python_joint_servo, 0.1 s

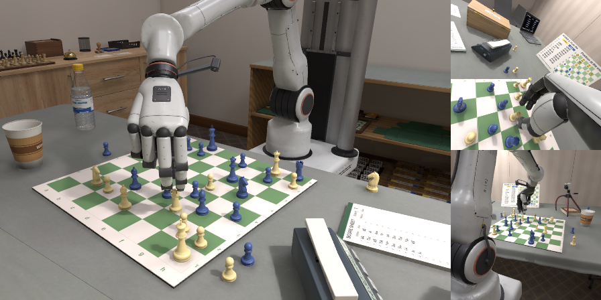R joints 3 13 97 21 58 -83, 657 80 85, 0 0 -100, 70 71 -1, 28, tips 21 42 177, 34 91 178, 9 91 178, -14 57 94, -30 55 84. Torso joints 268. Base. Camera 1100 576 415, -71 -59 -38, -64 77 2
arm.servo_j([0.057, 0.235, 1.689, 0.361, 1.011, -1.454])
arm.gripper.move(0.028)
arm.move_thumb(0.021, 0.042, 0.177)
arm.move_index(0.034, 0.091, 0.178)
arm.move_middle(0.009, 0.091, 0.178)
arm.move_ring(-0.014, 0.057, 0.094)
arm.move_little(-0.030, 0.055, 0.084)
torso.move(0.268)
base.move(0.000, 0.000, 0.000)

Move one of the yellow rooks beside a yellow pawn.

arm.servo_j([0.058, 0.243, 1.710, 0.383, 0.981, -1.460])
arm.move_ring(-0.014, 0.057, 0.093)
